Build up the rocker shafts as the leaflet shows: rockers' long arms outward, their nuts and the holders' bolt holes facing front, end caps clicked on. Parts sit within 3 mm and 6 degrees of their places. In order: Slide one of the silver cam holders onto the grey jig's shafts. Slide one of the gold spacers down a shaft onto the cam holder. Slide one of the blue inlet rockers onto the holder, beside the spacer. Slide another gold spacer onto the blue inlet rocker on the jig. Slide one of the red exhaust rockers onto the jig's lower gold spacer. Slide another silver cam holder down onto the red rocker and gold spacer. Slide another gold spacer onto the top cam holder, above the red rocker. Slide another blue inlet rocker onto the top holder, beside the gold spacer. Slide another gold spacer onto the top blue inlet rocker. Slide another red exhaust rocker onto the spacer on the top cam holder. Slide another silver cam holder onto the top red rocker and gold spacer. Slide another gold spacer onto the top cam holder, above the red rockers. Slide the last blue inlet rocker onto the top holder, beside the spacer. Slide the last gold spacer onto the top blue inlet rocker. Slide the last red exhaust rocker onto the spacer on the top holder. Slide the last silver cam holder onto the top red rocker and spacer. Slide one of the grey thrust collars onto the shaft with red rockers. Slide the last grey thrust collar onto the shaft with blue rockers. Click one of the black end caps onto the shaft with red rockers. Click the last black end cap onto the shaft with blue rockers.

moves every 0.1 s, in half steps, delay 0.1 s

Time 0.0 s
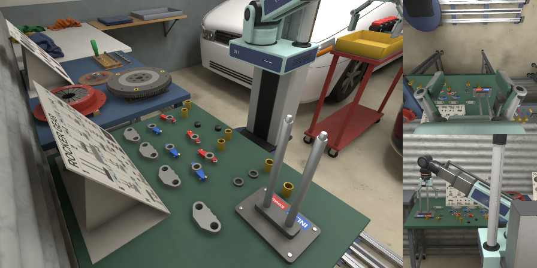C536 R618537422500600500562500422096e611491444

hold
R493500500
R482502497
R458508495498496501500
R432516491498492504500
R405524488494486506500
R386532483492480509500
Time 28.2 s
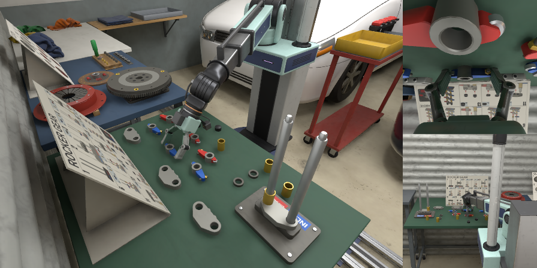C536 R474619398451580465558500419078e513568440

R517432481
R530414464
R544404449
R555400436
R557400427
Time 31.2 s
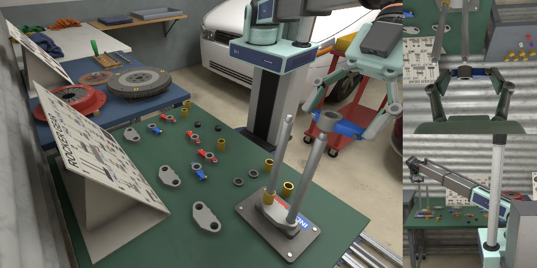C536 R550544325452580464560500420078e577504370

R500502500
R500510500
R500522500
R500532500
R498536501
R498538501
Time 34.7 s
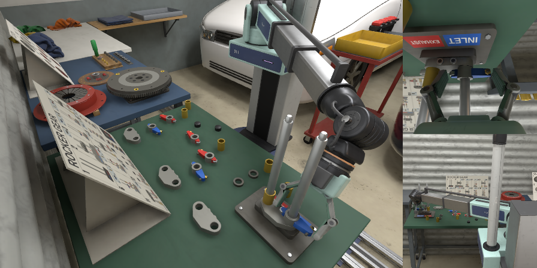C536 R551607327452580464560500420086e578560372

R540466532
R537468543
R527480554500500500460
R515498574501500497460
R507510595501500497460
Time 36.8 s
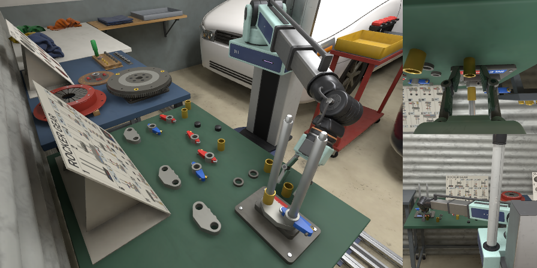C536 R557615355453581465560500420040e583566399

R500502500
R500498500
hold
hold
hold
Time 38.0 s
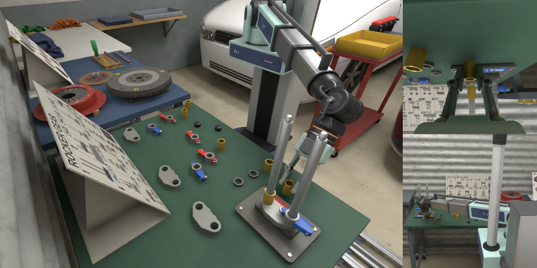C536 R557610354453581465560500420023e583560399

R495380480500484500500
R493370472500480500500
R492368470500476500500
R489366469500474500500
R490368471500474500500
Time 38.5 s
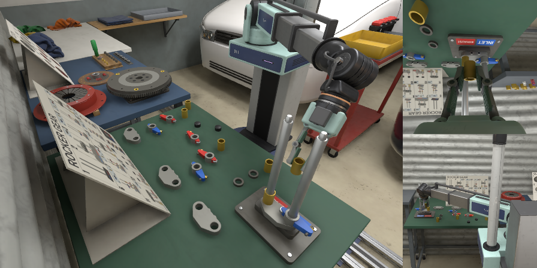C536 R556584350459581459571500429023e579536398

R489368469500474500500
R490368471498474501500
R489368469498474501500
R487372466500474500500
R485384458500474500500
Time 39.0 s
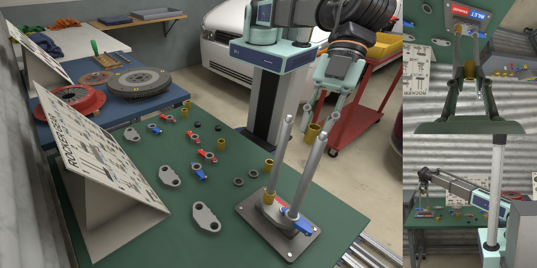C536 R554553343468581451584500446023e572511395

R484402449500474500500
R481434444500478500500
R479464440498482501500
R482494448500488500500
R488510463
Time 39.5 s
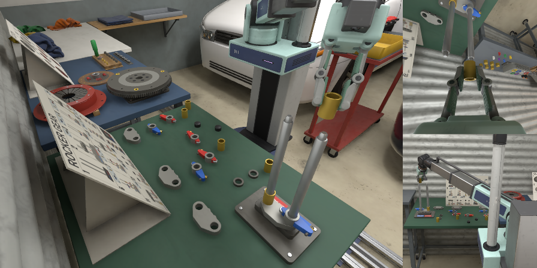C536 R550539332476581447591500459023e565499386

R495512480
hold
hold
hold
R500512500
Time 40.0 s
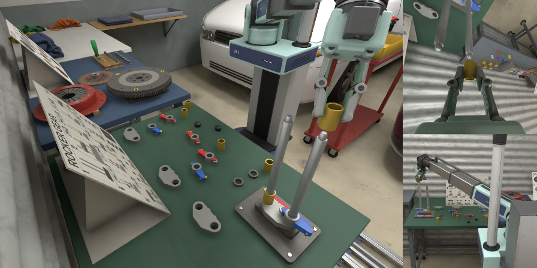C536 R549541328477581447592500461023e564500383

R500524500499500498500
R500534500
R498538501
R498542501
R500552500
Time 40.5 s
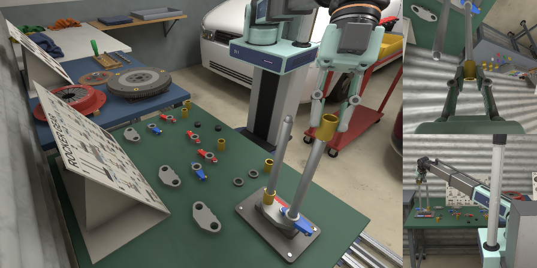C536 R549547328477581446592499461023e563506383

R500574500
R500596500
R500620500
R500632500
R500640500
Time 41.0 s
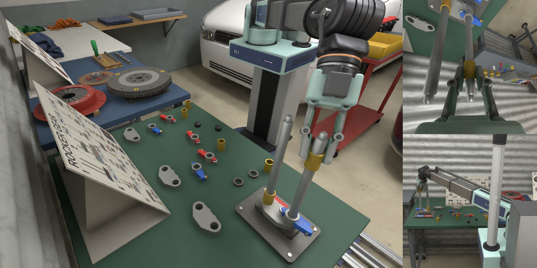C536 R549568328477581446592499461023e564525384

R500640500
R500630500
R500614500
R500586500
R500558500
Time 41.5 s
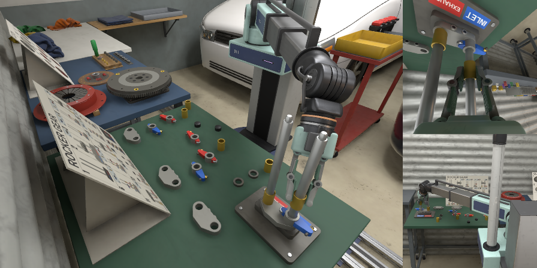C536 R549595328477581446592499461023e564548384

R500532500
R500516500500500500511
hold
hold
hold
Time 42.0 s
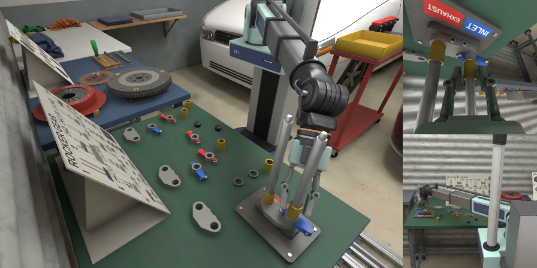C536 R549599328477581446592499461035e564552384

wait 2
R503494510
R507486519
R514474536
R521468548500498500500
R525472555500496500500
R523484556500492500500
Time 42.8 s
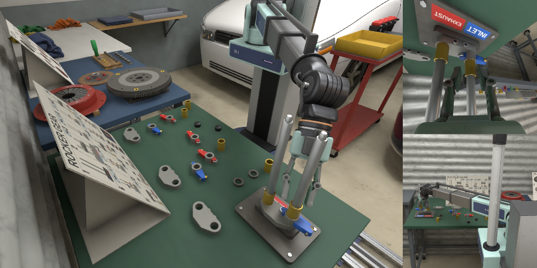C536 R551595335478581446592499461035e566548392

R510500561500484500500
R493510571500476500500
R464516586500468500500
R441516594498464501510
R421516599498464501500
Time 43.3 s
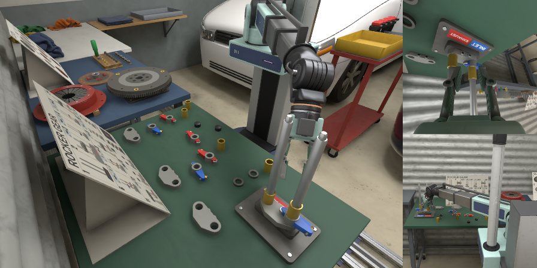C536 R549596352487581443598500478035e559549409

R412516600498464501500
R408516597500464500500
R407516595500464500500
R407516595499464498500
R407516595497464499500
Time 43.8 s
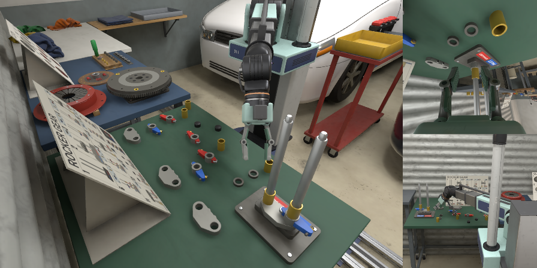C536 R532599371502580440600500502045e535552430

R407518595498462501500
R410520596498462501500
R411522598500460500500
R412522600500460500500
R413520601500460500500
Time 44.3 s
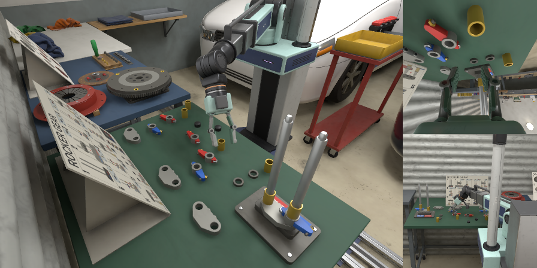C536 R512603392519579442595499530045e511556448

R415520600498460501500
R420518590499464498500
R430516575500470500500
R450516552500480500500
R468516532500488500500
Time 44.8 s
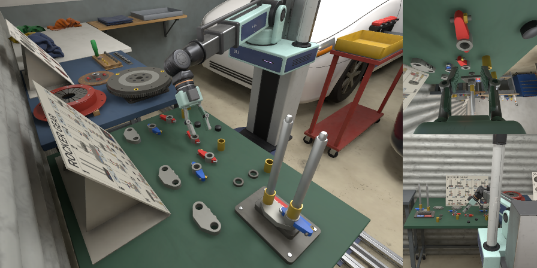C536 R494607412534578448584500555045e491559460

R486514515
hold
hold
hold
R500508500
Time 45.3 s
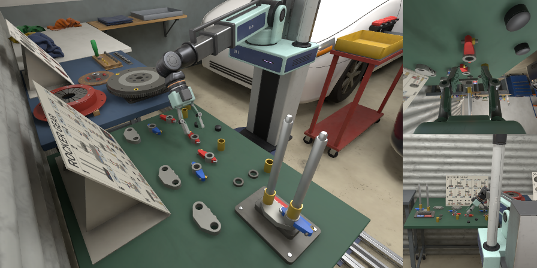C536 R492609414536578449582500557045e489561461

R500516500501500502500
R500532500
R500542500
R500542500
R500534500
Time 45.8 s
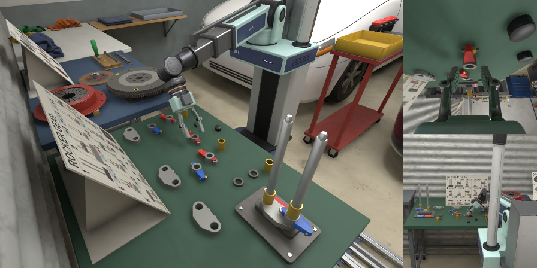C536 R492615414535579449582500557045e489566461

R498520501
R498508501500500500460
R500502500500500500460
R500498500500500500460
R500498500500500500460
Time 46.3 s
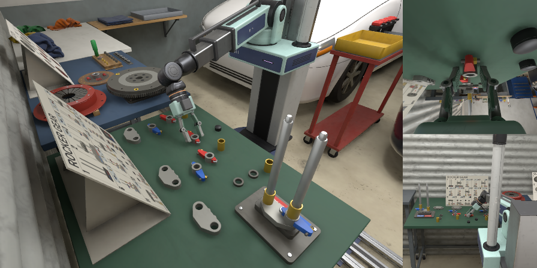C536 R492617414535579449582500557029e489568461

hold
R500500500
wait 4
R500488500
R502472499
R507452489
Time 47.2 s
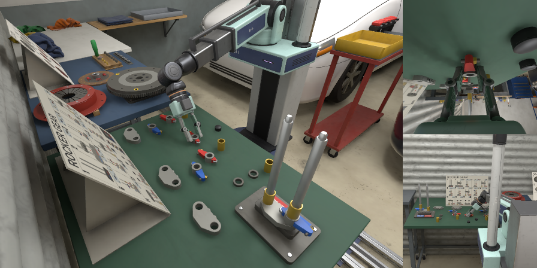C536 R492617414535579449582500557028e489567461

R515436475
R532422451
R543410431
R553404416500498500500
R557404411
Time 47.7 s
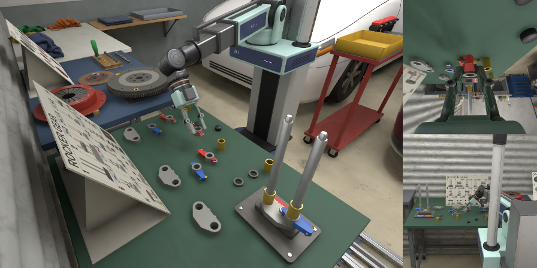C536 R499599403535579450582500557028e494552452

R557402411
R555400412499498498500
R555398415
R553398416
R554396418
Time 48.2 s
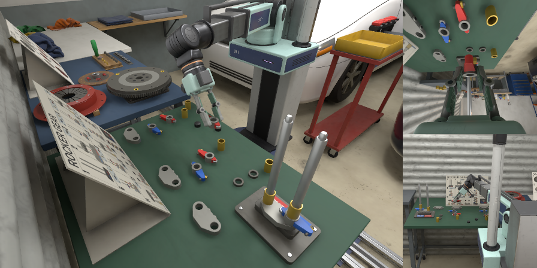C536 R510580386536579451581500558028e503534434

R552394419498498501500
R552394419
R554396418499496498500
R555398415
R555402412499498498500
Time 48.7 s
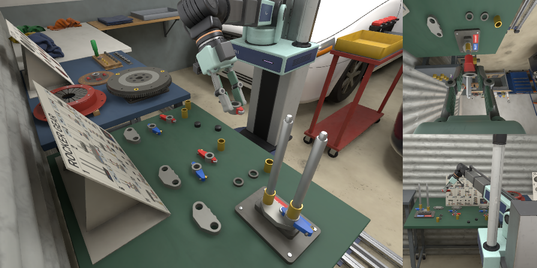C536 R521557369536579451581500559028e512515417

R559408406
R561420402498498501500
R559448403
R554474411
R540500433
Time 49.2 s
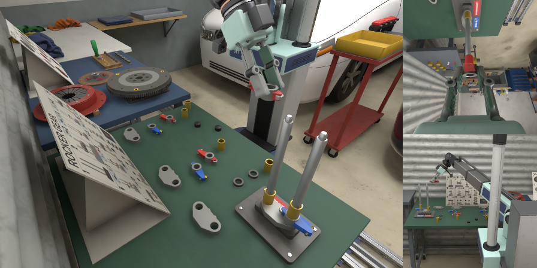C536 R535540347537579451580500560028e522501398

R528512456
R513512479
hold
hold
hold
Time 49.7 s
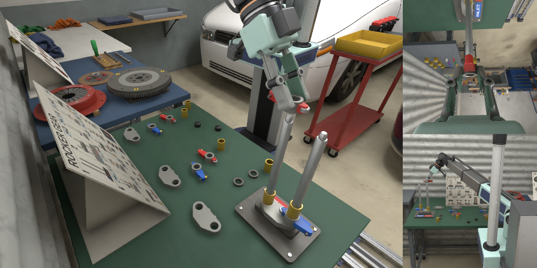C536 R538542341537579451580500560028e524503392

R501512502
R501522502502498499500
R500534500
R498538501
R498542501
